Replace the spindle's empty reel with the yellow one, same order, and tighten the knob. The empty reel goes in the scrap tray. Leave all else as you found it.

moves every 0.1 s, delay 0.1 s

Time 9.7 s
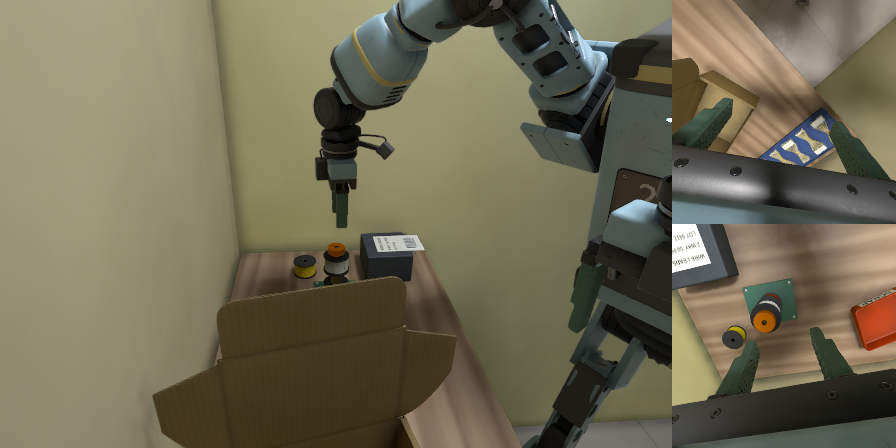C527 R501600444500600500509499400058e544495405 L567571321500600500559500419110e626532274

R498526514501511500500e484517510
R500518505500507500500
R500508501
R500502500
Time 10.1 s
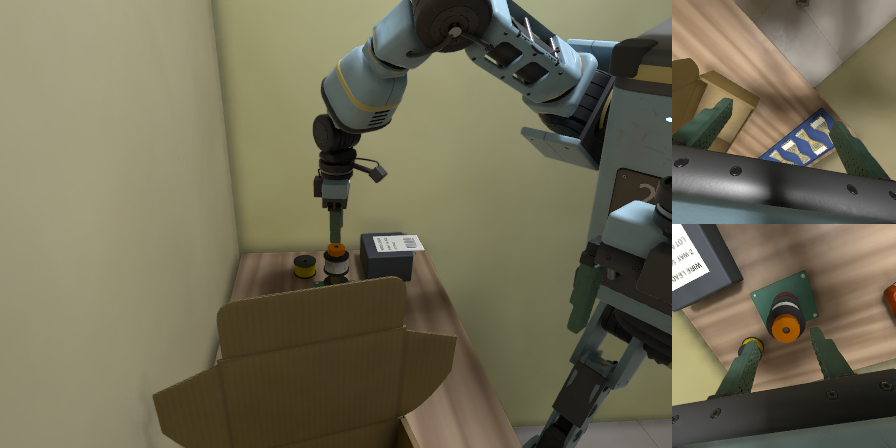C527 R500611451501600500492500400058e536502410 L567572321500600500559500419110e626532274

hold
hold
R500504499500504500494
R500508499500508500500
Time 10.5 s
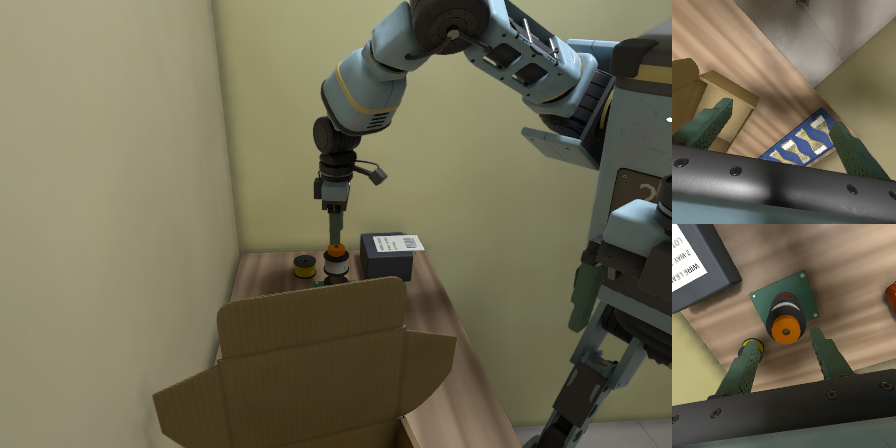C527 R500612451500600500491500400058e536503411 L567571321500600500559500419110e626532274

R500515499500511500500
R500520499500514500500
R500519499500513500500
R499515499500513501493
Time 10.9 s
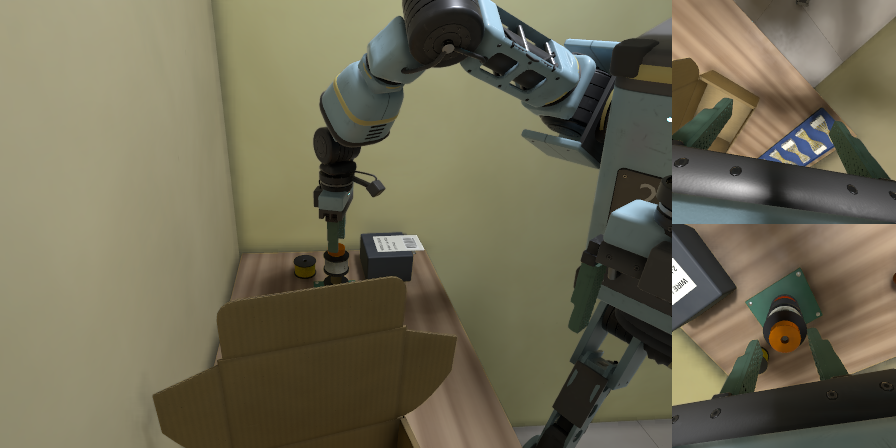C527 R500617451500600500478500402052e534508410 L567571321500600500559500419110e626532274

R499508500501528501500e498509496
R500502500500544500500e501508491
R500499500500552500500
R500500500500554500500e502510489
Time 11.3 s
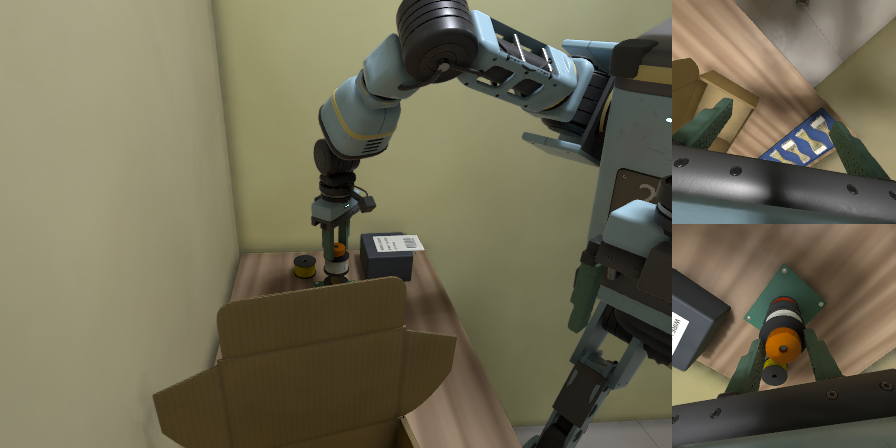C527 R500622450500600500438500422045e533512408 L567571321500600500559500419110e626532274

R500501500500555500500
R500500500500555501500e501508493
R500500500500554501500
R500499500500554500500
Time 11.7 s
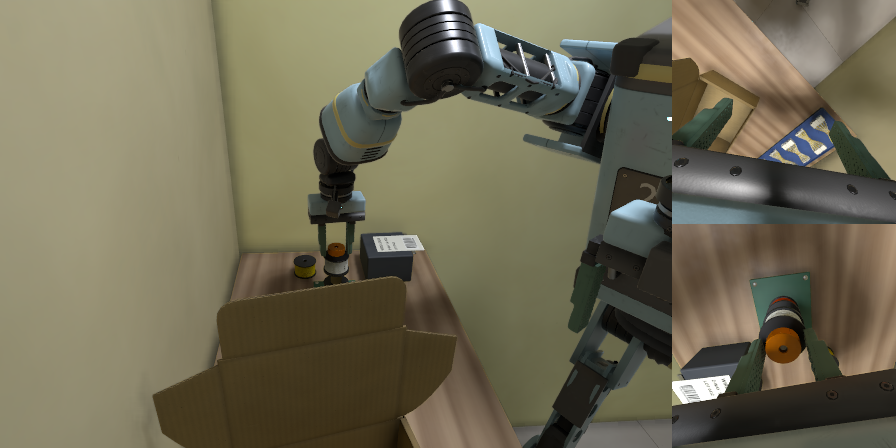C527 R500622451500600500400500492045e534517403 L567572321500600500559500419110e626531274

R500499500500554500500e501507494
R500500500500554500500
R500500500500555501500e501506496
R500500500500555501500
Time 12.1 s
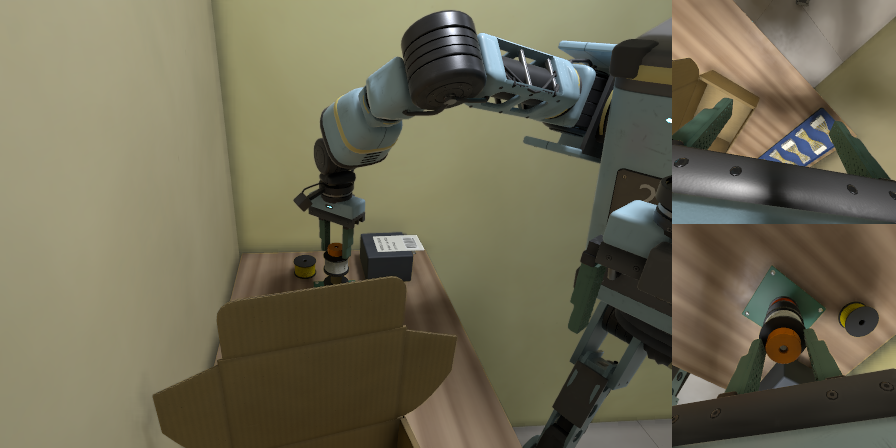C527 R500622450500600500420500559045e534520400 L567572321500600500559500419110e626532274

R500500500500554500500e501505496
R500501500500554500500
R499500500500554501500e501505497
R500500500500551500500
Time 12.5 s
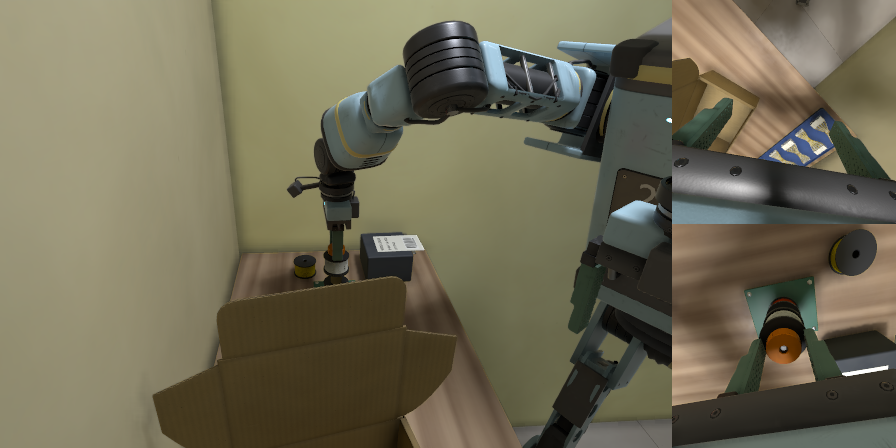C527 R500622450500600500499500600045e535523398 L567572321500600500559500419110e626532274

R500500500500532500500
R500501500500511500500
hold
R500500500500500500460
